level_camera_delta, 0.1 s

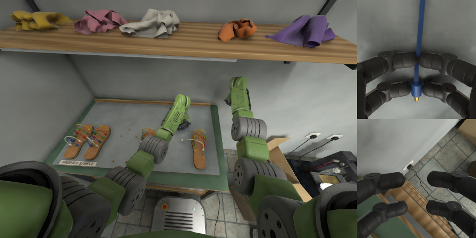R 403 618 616, 32 91 28, 66 0 -76, 22, tips 18 -19 131, 18 19 131, -18 18 131, -18 -18 131. L 21 717 490, 0 100 1, 90 0 43, 0, tips 18 9 132, 18 -7 132, -18 -13 131, -18 14 131. Base. Camera 727, 0 78 62, 100 0 0

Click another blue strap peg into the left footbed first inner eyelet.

R500500500i500500500m500500500r500500500 L500502500500500500499t500477478i500533466m500533471r500466471 B500500500
